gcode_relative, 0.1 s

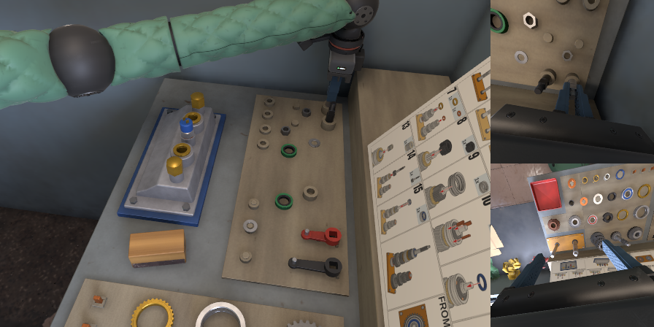R 633 -105 400, 0 0 -100, 0 100 0, 110. L 878 809 53, 0 0 -100, 13 99 0, 11. Base. Camera 710 112 601, -2 65 -76, 100 6 2

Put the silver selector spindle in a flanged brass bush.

T2 G91 G1 X0.4 Y0.8 Z6.6 A0.0 B0.0 C0.0 S0.0
